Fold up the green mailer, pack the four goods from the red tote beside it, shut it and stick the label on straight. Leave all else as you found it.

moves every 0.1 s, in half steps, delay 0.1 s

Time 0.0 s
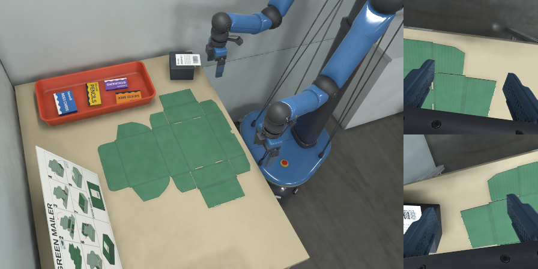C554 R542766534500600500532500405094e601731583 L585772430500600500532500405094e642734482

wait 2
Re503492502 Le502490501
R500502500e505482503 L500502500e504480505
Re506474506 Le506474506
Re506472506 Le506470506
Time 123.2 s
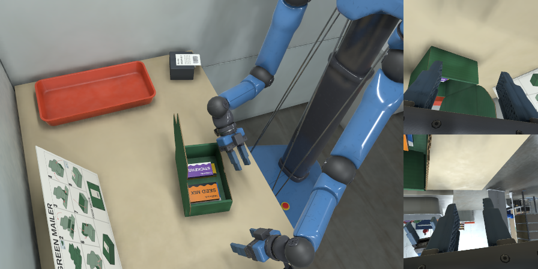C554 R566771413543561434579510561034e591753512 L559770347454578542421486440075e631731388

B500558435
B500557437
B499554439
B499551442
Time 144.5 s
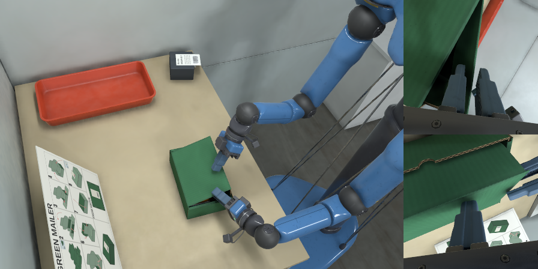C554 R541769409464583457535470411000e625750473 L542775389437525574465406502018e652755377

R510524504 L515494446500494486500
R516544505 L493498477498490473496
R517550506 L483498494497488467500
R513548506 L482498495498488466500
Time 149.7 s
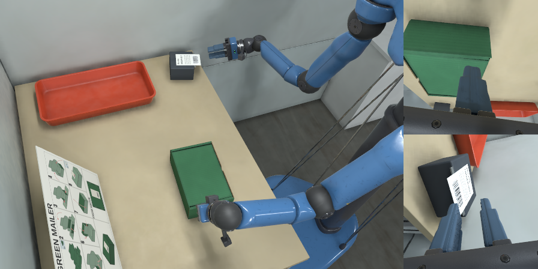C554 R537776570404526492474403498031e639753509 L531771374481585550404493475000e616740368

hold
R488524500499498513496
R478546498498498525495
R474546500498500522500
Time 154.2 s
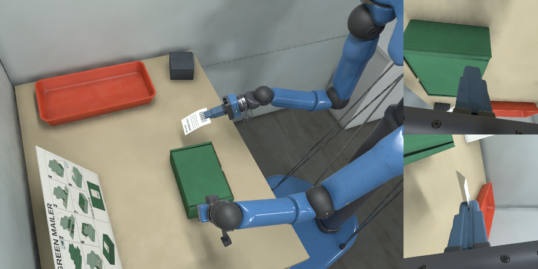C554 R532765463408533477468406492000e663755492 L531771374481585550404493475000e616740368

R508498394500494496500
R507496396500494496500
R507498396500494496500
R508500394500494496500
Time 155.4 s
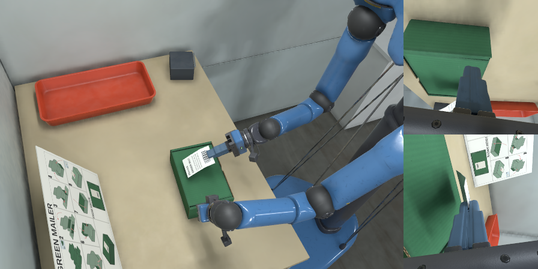C554 R534764420411537472464407489000e647755486 L531771374481585550404493475000e616740368

R503536502500498500500 L453504596500492500500
R507530504 L455504594499492502500
R511526505 L457504594499494502500
R512524503 L457504594502494501500
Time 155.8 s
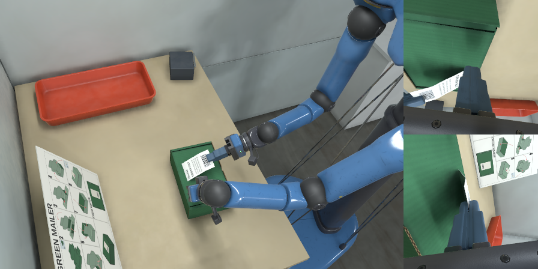C554 R534771420412537471465407488000e649756487 L522772393478585548405493470000e612739375

R511524502 L458504589502492501500
R510522504 L463512581500492500500
R508520503 L481528557
R508520503 L500542531
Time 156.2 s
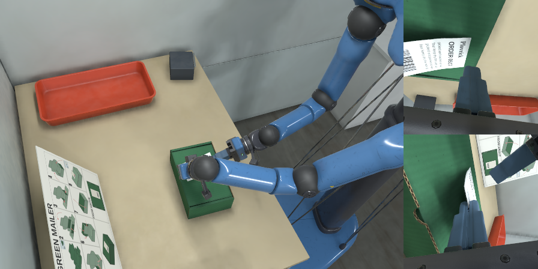C554 R537776421412537471465407488000e651756489 L513773412476585548407493465000e607735383

R506512502 L507544511
R503502499500500500515 L503534502
L501518498
hold
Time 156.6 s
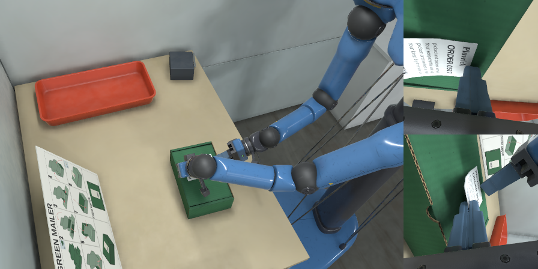C554 R538779421412537471465407488000e651756489 L513782417476585548407493465000e607736385

hold
hold
hold
hold
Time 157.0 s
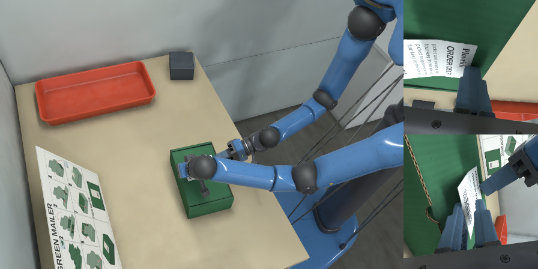C554 R538779421412537471465407488015e651756489 L513782417475584548407493465000e607736385

hold
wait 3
R497502501
hold
hold
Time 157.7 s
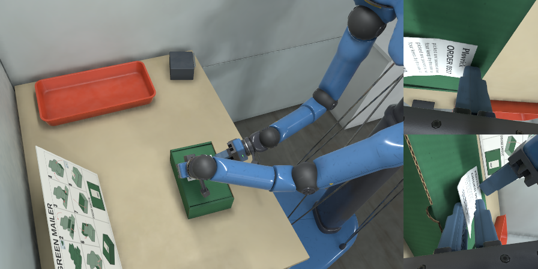C554 R538779421412537471465407488015e651756489 L513782417475584548407493465000e607736385

hold
R516498505
R535496512
R550502518502500494500
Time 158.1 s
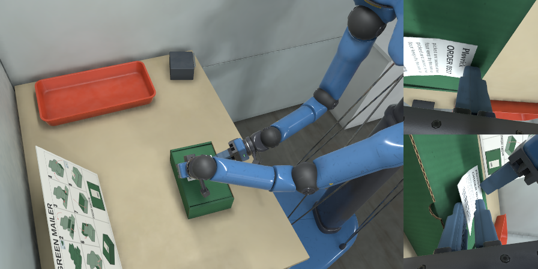C554 R540779422412537471465407488015e652756490 L513782417475584548407493465000e607736385

R557510519505500489500
R553520517505500484500
R544532516506500483500
R521550508507500481500
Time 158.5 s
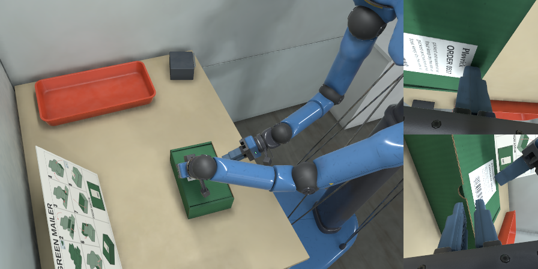C554 R552782426416546472456411486015e659755497 L513782417475584548407493465000e607736385

R497562501507500481500
R481548493504500486500
R478530491503500492500 L504506500
R484512495 L520506506
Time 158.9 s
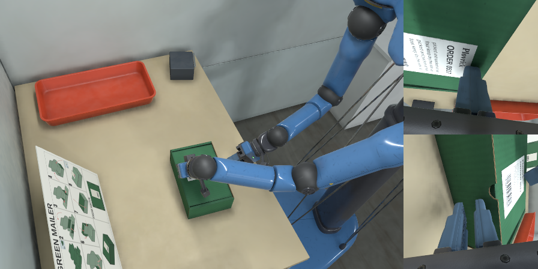C554 R551792426422556474446417482015e658755495 L513782417475584548407493465000e607736385

R496502500 L539508510
L551508516
L552508519
L550508518
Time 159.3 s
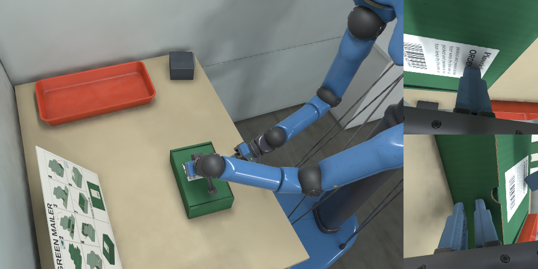C554 R550793426422557474446418482015e656755493 L521782419475584547407492465000e613740386

L549508517501500498500
L550508518
L550508518
L549508517
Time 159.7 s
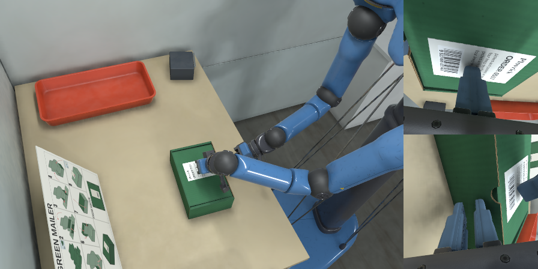C554 R550793426422557474446418482015e656755493 L530782422474584547407491464000e623746386

L546508517
L531508510
hold
hold
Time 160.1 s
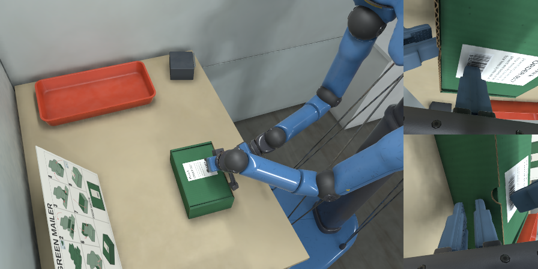C554 R550793426422557474446418482015e656755493 L537782424474584547407491464000e630749387

hold
R521490511500500500503 L504474500
R539480527500500500523 L507442493499500497517
R528468549 L510440466
R505458563500500500538 L515464436500500500538
